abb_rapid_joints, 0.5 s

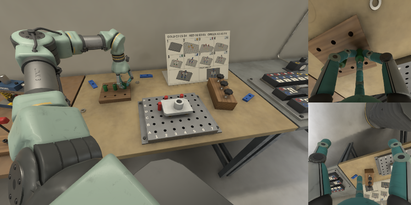R joints 120 36 -82 101 -114 141 106, 418 -173 284, 0 0 -100, 0 100 0, 142, tips 0 -82 147, 71 41 147, -71 41 147. L joints -40 108 30 84 -105 96 -60, 420 576 54, 0 0 -100, 83 -56 0, 16, tips 0 17 146, 14 -8 146, -14 -8 146. Torso joints 248. Base. Head 41 43. Camera 88 56 469, 55 48 -68, 66 -75 0
T_ROB_R: MoveAbsJ [120.4,36.5,-82.0,100.7,-114.5,141.2,106.4], vmax, fine, tool0;
T_ROB_R: g_MoveTo 142.1;
T_ROB_R: Set_thumb [0.0,-81.8,146.7];
T_ROB_R: Set_index [70.7,40.8,146.7];
T_ROB_R: Set_middle [-70.7,40.8,146.7];
T_ROB_L: MoveAbsJ [-39.8,107.5,29.8,84.2,-104.5,96.3,-60.0], vmax, fine, tool0;
T_ROB_L: g_MoveTo 16.4;
T_ROB_L: Set_thumb [0.0,16.6,145.8];
T_ROB_L: Set_index [13.9,-8.3,145.6];
T_ROB_L: Set_middle [-13.8,-7.8,146.0];
Set_torso [248.1];
Set_base [0.0,0.0,0.0];
Set_head [41.1,43.0];

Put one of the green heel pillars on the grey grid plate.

T_ROB_L: MoveAbsJ [-35.1,113.4,31.9,85.0,-103.3,104.2,-58.2], vmax, fine, tool0;
T_ROB_L: g_MoveTo 1.9;
T_ROB_L: Set_thumb [0.0,7.1,141.3];
T_ROB_L: Set_index [3.0,-1.1,139.6];
T_ROB_L: Set_middle [-1.3,-0.3,139.0];
